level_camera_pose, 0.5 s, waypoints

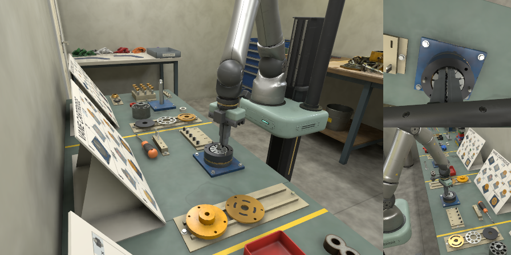R 116 371 703, 0 100 0, 69 0 -73, 2. Base. Camera 447, 1 42 91, 100 -2 0
R529593426500600500569500427002 B500500500

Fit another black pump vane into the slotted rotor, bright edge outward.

R529595426500600500569500427000
